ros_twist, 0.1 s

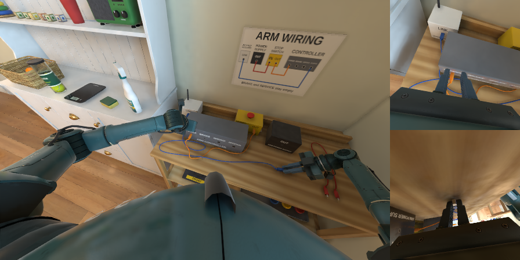R 437 -387 18, 3 70 -72, -100 5 0, 11. L 544 101 140, 62 -12 -77, -19 -98 0, 27. Base. Camera 107 11 611, 66 9 -75, 13 -99 0

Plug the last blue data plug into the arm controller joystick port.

right_twist: {linear: {x: 0.001, y: 0.000, z: 0.025}, angular: {x: 0.00, y: 0.00, z: 0.00}}
right_gripper: {position: 0.000}
left_twist: {linear: {x: -0.007, y: -0.016, z: 0.005}, angular: {x: 0.01, y: 0.05, z: -0.08}}
left_gripper: {position: 0.027}
cmd_vel: {linear: {x: 0.000, y: 0.000}, angular: {z: 0.00}}
